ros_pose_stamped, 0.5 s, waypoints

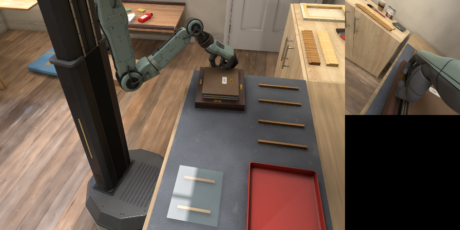R 435 286 52, 6 5 -100, 98 20 7, 13, tips 22 33 129, 23 77 131, 8 54 75, -13 52 68. Base. Camera 691 -870 831, -31 68 -67, 92 38 -4
pose: {position: {x: 0.4349, y: 0.2862, z: 0.0522}, orientation: {x: 0.630, y: 0.775, z: 0.041, w: 0.008}}
gripper: {position: 0.0127}
thumb: {thumb_x: 0.0220, thumb_y: 0.0335, thumb_z: 0.1292}
index: {index_x: 0.0232, index_y: 0.0770, index_z: 0.1313}
middle: {middle_x: 0.0080, middle_y: 0.0537, middle_z: 0.0752}
ring: {ring_x: -0.0133, ring_y: 0.0521, ring_z: 0.0676}
base: {forward: 0.0000, left: 0.0000, turn_left: 0.000}

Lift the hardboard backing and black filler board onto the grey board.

pose: {position: {x: 0.4348, y: 0.2863, z: 0.0467}, orientation: {x: 0.630, y: 0.776, z: 0.032, w: 0.016}}
gripper: {position: 0.0000}
thumb: {thumb_x: 0.0237, thumb_y: 0.0475, thumb_z: 0.1225}
index: {index_x: 0.0256, index_y: 0.0627, index_z: 0.1241}
middle: {middle_x: 0.0080, middle_y: 0.0538, middle_z: 0.0752}
ring: {ring_x: -0.0133, ring_y: 0.0522, ring_z: 0.0676}
base: {forward: 0.0002, left: 0.0000, turn_left: -0.001}
